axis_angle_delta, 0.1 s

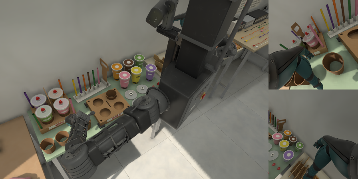R 327 -446 475, 0 0 -100, 100 0 0, 96, tips 15 -12 123, 21 106 124, 4 106 125, -13 107 122. L 435 397 106, 1 0 -100, -100 -8 -1, 95, tips 15 8 124, 24 -102 126, 6 -102 125, -10 -40 66. Base. Camera -206 662 1151, 41 -53 -74, -75 -66 6

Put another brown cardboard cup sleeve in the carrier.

right position: 0.0 0.0 0.0
left position: 0.2 -3.2 0.0; rotation: -0.18 0.68 0.71 0.7; gripper: 9.4; thumb: 0.0 0.0 0.0; index: 0.0 0.0 0.0; middle: 0.0 0.0 0.0; ring: 0.0 0.0 0.0
base: 0.0 0.0 0.0
